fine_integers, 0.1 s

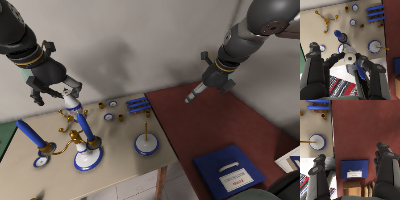R 433 -359 310, 33 -10 -94, 6 -99 13, 126, tips 0 -75 145, 23 74 147, 0 74 147, -23 74 147. L 527 109 360, 31 -9 -94, -26 -96 1, 22, tips 0 21 144, 23 -84 143, 0 -19 146, -23 -79 145. Base. Camera 134 -30 621, 71 -25 -66, -34 -94 0
43270,-35904,31037,29812,1167,4985,12610,0,-7531,14509,2303,7364,14674,0,7364,14674,-2303,7364,14674,52695,10877,36009,30209,-4021,5071,2193,0,2102,14389,2303,-8416,14302,0,-1861,14574,-2303,-7859,14498,0,0,0

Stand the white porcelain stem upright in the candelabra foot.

43243,-35933,31028,29818,1168,4985,12610,0,-7528,14510,2303,7360,14675,0,7360,14675,-2303,7360,14675,51222,5963,36447,29346,-6397,5265,726,0,-191,13391,2303,-8871,13987,0,1550,12763,-2303,-7823,14515,-3,2,-1
